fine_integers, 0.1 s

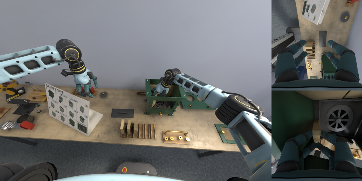R 560 -116 209, -3 28 -96, 0 -96 -28, 13, tips 18 -15 129, 19 14 130, -19 4 129, -19 -6 129. L 454 269 386, 0 0 -100, 100 0 0, 55, tips 18 36 131, 19 -35 131, -19 -36 131, -19 36 131. Base. Camera 132 6 787, 64 4 -77, 6 -100 0
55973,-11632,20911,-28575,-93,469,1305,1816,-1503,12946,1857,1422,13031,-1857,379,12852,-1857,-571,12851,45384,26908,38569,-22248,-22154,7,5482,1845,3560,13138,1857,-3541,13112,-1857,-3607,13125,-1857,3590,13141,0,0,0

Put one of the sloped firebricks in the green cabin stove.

55966,-11640,20908,-28577,-121,473,62,1816,-1603,12946,1857,1522,13031,-1857,879,12852,-1857,-1071,12851,45396,26903,38561,-22249,-22156,-11,5432,1845,3540,13137,1857,-3508,13110,-1857,-3617,13118,-1857,3599,13134,7,-3,0
